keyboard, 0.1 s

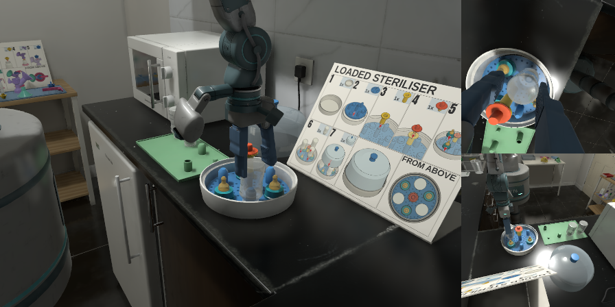R 24 350 698, 0 100 0, -83 0 -56, 59. Camera 458, 0 41 91, 100 1 0

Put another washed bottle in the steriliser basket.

> a2 r16 w2
